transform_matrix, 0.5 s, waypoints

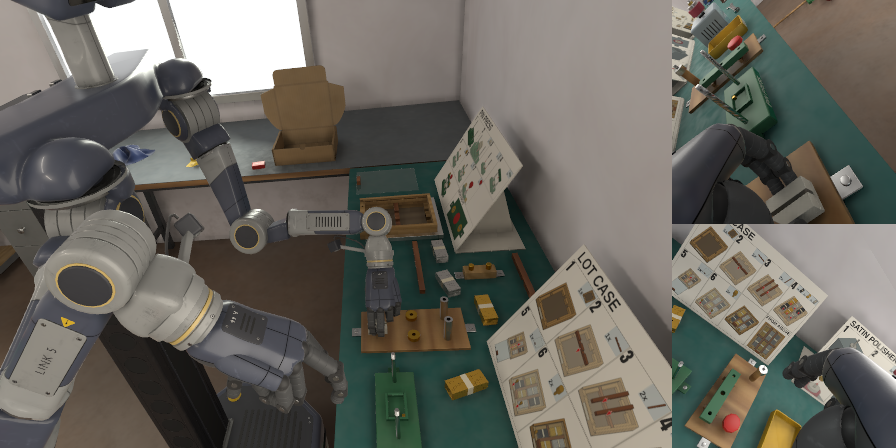R 370 -424 372, 0 0 -100, 100 0 0, 96, tips 15 -12 123, 23 106 124, 6 106 125, -9 40 66, -21 39 60. L 468 -29 28, 0 -4 -100, 1 100 -4, 25, tips 15 -25 124, 24 -66 125, 7 -65 126, -10 -42 56, -22 -42 51. Base. Camera 488 -706 782, -10 82 -56, 99 4 -12
right matrix: 0.000 1.000 -0.003 0.370 1.000 0.000 0.002 -0.424 0.002 -0.003 -1.000 0.372; gripper: 0.096; thumb: 0.015 -0.012 0.123; index: 0.023 0.106 0.124; middle: 0.006 0.106 0.125; ring: -0.009 0.040 0.066; little: -0.021 0.039 0.060
left matrix: -1.000 0.008 -0.002 0.468 0.008 0.999 -0.041 -0.029 0.002 -0.041 -0.999 0.028; gripper: 0.025; thumb: 0.015 -0.025 0.124; index: 0.024 -0.066 0.125; middle: 0.007 -0.065 0.126; ring: -0.010 -0.042 0.056; little: -0.022 -0.042 0.051
base: 0.000 0.000 0.000

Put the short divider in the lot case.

right matrix: 0.000 1.000 -0.002 0.370 1.000 0.000 0.001 -0.424 0.001 -0.002 -1.000 0.372; middle: 0.005 0.106 0.125; ring: -0.010 0.040 0.066; little: -0.021 0.038 0.060
left matrix: -1.000 0.008 0.004 0.467 0.007 0.999 -0.044 -0.029 -0.005 -0.044 -0.999 0.030; gripper: 0.029; thumb: 0.015 -0.023 0.124; index: 0.024 -0.068 0.125; middle: 0.007 -0.068 0.126; ring: -0.011 -0.042 0.057
